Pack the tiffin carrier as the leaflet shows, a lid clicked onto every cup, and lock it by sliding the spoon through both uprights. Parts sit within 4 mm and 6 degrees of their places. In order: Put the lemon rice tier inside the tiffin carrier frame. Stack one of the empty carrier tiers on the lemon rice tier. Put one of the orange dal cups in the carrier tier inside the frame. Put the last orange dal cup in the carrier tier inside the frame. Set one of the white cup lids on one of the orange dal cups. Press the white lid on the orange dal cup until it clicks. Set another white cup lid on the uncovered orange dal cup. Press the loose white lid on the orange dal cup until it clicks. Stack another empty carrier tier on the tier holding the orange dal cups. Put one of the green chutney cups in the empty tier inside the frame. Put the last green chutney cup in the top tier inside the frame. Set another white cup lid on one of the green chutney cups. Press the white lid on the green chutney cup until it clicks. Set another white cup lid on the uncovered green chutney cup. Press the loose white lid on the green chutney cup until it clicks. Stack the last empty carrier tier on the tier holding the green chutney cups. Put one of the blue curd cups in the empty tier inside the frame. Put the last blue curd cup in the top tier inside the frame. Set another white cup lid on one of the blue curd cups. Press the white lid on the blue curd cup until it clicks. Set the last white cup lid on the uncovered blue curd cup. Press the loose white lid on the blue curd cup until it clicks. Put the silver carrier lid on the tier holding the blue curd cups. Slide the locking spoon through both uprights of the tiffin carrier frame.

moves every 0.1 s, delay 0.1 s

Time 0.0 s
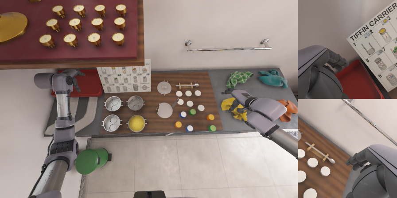C569 R617660306500600500497500600096t515488623i526605624m505606625r484606622l460602603e641586206 L391660339500600500503500400096t515512623i526395624m505394625r484394622l460398603e409636240

hold
L496503494501497501500t500497501i500503501m500504500r500504500l501503501
L489508485503492502500t500493501i499507501m500507500r501507500l501505503
L483513477504488503500t500490501i499510501m500510500r501510500l502507503
L480515473505485504500t500489500i499510500m500511500r501511500l501506503
L480515473506484504500t500489500i499510500m500511500r501511500l501505502
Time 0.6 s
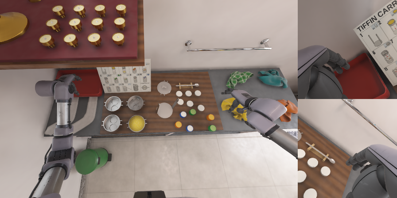C569 R617661306500600500497500600096t515488623i526605624m505606625r484606622l460602603e641586206 L385664332496600505517505402086t515504624i525404626m505402625r485402622l462404606e406639231

L480515472506484504500t500489500i499510500m500511500r501511500l501505502
L479516471505484504500t500489500i499511500m500511500r501511500l502507502
L479516471505484504500t500489500i499510500m500511500r501511500l502509502
L479515473506485504500t500489500i499510500m500511500r501511500l502510501
L478516472506484504500t500490500i499511500m500511500r501511500l502511500
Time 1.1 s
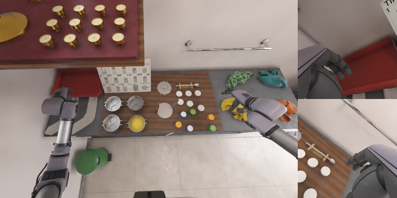C569 R617660306500600500497500600096t515488623i526605624m505606625r484606622l460602603e641586206 L373672317486598513544518412053t515487624i524420626m505419625r486420622l464415609e402642211

L479517471506484504500t500491500i500505500m500505500r500505500l502511500
L480516472506484505500t500498500i500505500m500505500r500505500l501504500
L479516473505484505500t500498500r500502500l501504500
L479516473505484504500t500498499i500504499m500502499l501503500
L479516472506484504500t501489498i499508498m500503499
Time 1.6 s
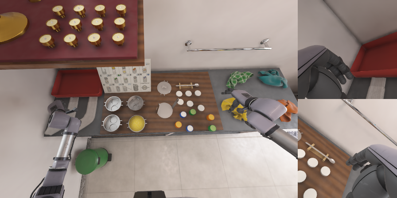C569 R617660306500600500497500600096t515488623i526605624m505606625r484606622l460602603e641586206 L361681302474595517566531432035t515479624i523429626m505429625r487429622l466426609e400641196

L479516472506484504500t500499500i500501500m500501500
L479516472505484504500t500496500i500502500m500501500
L479516472505484504500t499504501i500496501m500499501
L482514476505485504500
L485512480504488503500
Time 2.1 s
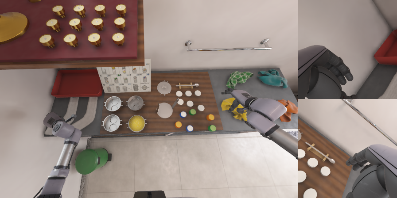C569 R617660306500600500497500600096t515488623i526605624m505606625r484606622l460602603e641586206 L349690286461591517580542458029t515474624i522431625m505430625r487429622l467429609e401640189

L491507487503493502500
L495503494t500501500
L499500499500499500500
hold
hold
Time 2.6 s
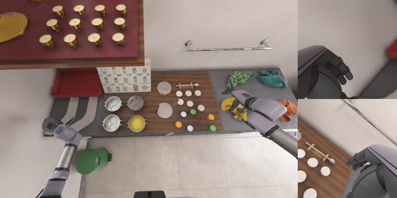C569 R617660306500600500497500600096t515488623i526605624m505606625r484606622l460602603e641586206 L345692282458589517583545467032t515476624i523430625m505430626r487429622l467429609e401640187

B498498498
B494492492
L501501500 B489485484
B482477476
B477470469
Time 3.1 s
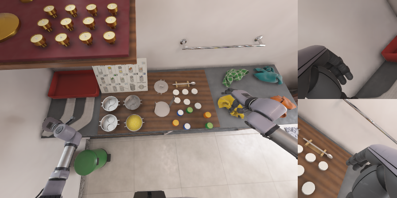C569 R617660306500600500497500600096t515488623i526605624m505606625r484606622l460602603e639586208 L345692282458589517583545467032t515477624i523430625m505430626r487429622l467429609e400640188

B472464463
B467459457
B463456452
B460453448
B458449445
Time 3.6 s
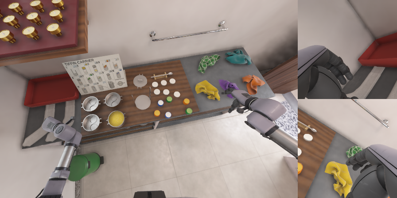C569 R617661306500600500497500600096t515488623i526605624m505606625r484606622l460602603e638586211 L345692282458589517583545467032t515477624i523430625m505430626r487429622l467429609e399641188

B457448445
B457448444
B457448444
B459451447
B460452448
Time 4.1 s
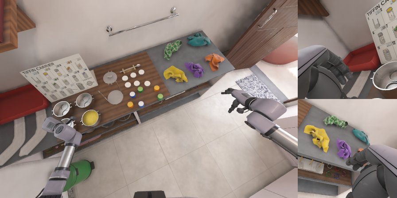C569 R617660306500600500497500600096t515488623i526605624m505606625r484606622l460602603e637586211 L346692282458589517583545467032t515477624i523430625m505430626r487429622l467429609e399641188

B464456452
B468462459
B473467464
B479473471
B484479478
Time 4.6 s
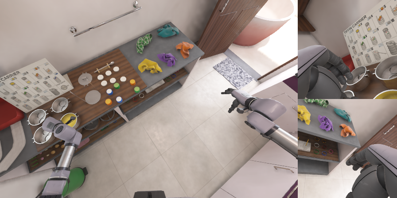C569 R617661306500600500497500600096t515488623i526605624m505606625r484606622l460602603e639586209 L346692282458589516583545467032t515477624i523430625m505430626r487429622l467429609e400641188

B489486486
B495494494
hold
hold
hold
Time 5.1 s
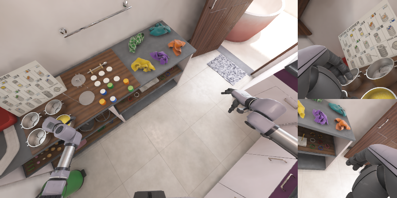C569 R617661306500600500497500600096t515488623i526605624m505606625r484606622l460602603e641586206 L345692282458589517583545467032t515477624i523430625m505430626r487429622l467429609e401641188

hold
hold
hold
R500501500e500501500 L500501500
R500506500e500506500 L500506500e500506500
R500514500e500514500 L500514500e500514500
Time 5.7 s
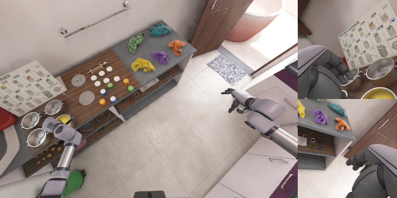C569 R617660306500600500497500600096t515488623i526605624m505606625r484606622l460602603e641586206 L346692282458589517583545467032t515477624i523430625m505430626r487429622l467429609e401640188

R500521500e496534495 L500521500e501520500
R500526500e491554490 L500525500e502522501
R499525500e492547493 L499524500e502522501
R499521500e497528498 L500521500e500520500
R501519501e501518501 L501519500e500520499
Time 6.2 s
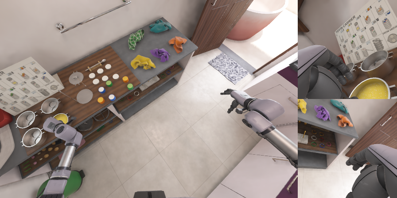C569 R617662306500600500497500600096t515488623i526605624m505606625r484606622l460602603e638595203 L345694282458589517583545467032t515477624i523430625m505430626r487429622l467429609e402640188

R501520501e500520501 L500521500e500521499
R500521500e500521500 L499521500e500521500
R499520500e500520500 L500520500e500520500
R500516500e505504504 L501516500e498519498
R500510500e510480511 L500510500e497514498
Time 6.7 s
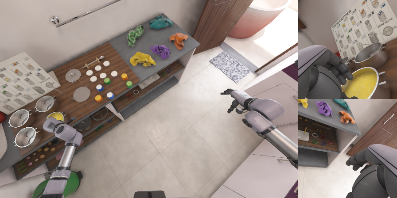C569 R617662306500600500497500600096t515488623i526605624m505606625r484606622l460602603e638594203 L346694282458589517583545467032t515477624i523430625m505430626r487429622l467429609e402640188

hold
L500500500
hold
hold
hold
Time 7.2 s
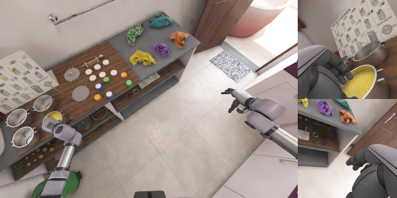C569 R617660306500600500497500600096t515488623i526605624m505606625r484606622l460602603e641587206 L345692282458589517583545467032t515477624i523430625m505430626r487429622l467429609e401640188

L505504503
L508508504
L506513503
L502516501
L500516500
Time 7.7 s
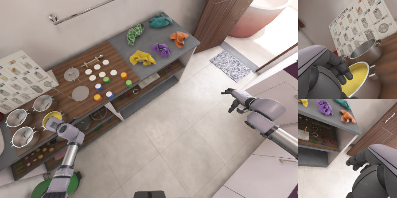C569 R617660306500600500497500600096t515488623i526605624m505606625r484606622l460602603e641587206 L348696283458589517583545467032t515477624i523430625m505430626r487429622l467429609e404643189

L500515500
L500509500
hold
hold
hold
hold
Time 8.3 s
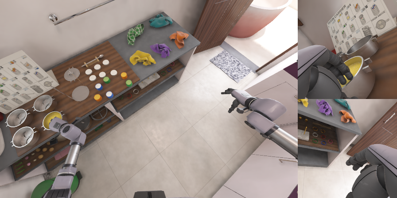C569 R617660306500600500497500600096t515488623i526605624m505606625r484606622l460602603e641587206 L348701283458589517583545467032t515477624i523430625m505430626r487429622l467429609e407644192

Lt500499500i500502500m500502500r500502500l500501500
Lt500495500i499505500m500506500r500505500l501505500
hold
Lt500496500i499506500m500506500r500505500l501505500
Lt500496500i499506500m500506500r500505500l501505500
Li499506500m500506500r500505500l501505500
Lt500496500i499506500m500506500r500505500l501506500
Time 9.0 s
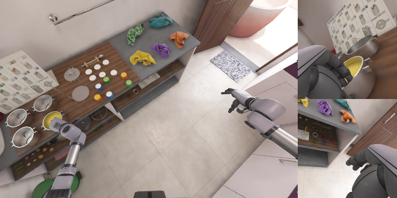C569 R617660306500600500497500600096t515488623i526605624m505606625r484606622l460602603e641587206 L348701283458589517583545467018t515471624i522438626m505438626r488437622l468436610e407644191

Lt500496500i499506500m500506500r500505500l501506500
Lt500496500i500501499m500506499r500505500l501506500
Lt500496500i500500499m500506499r500505500l501506500
Lt500496500m500505500r500505500l501506500
Lt500496500m500499500r501506500
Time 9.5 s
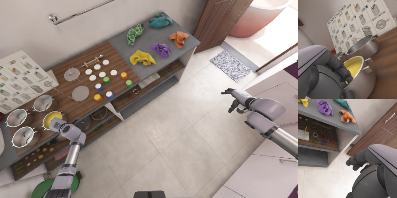C569 R617661306500600500497500600096t515488623i526605624m505606625r484606622l460602603e641587206 L348701283458589517583545467006t515465624i521441625m505447625r488444622l470445610e407644191

Lt500499500m500501500r500501499
Lt501489496i500505498m500504497r500503499
Lt502478491i499511496m500507497r500505498
Lt503475489i499513495m500508496r500505498
L500498499t503474488i499513495m500508496r500506497l500501499
L500487499t504473487m500509495
L500474500i499514494l500502500
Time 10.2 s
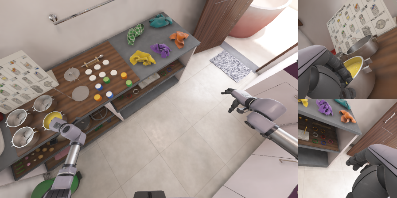C569 R617660306500600500497500600096t515488623i526605624m505606625r484606622l460602603e641587206 L348701283458589516583545467001t515461623i521443624m505448625r489445622l471448609e407644191

L501463502
L504456505t503474488i499517493m500510495
L511456510
L520460516500499501500
L529467522
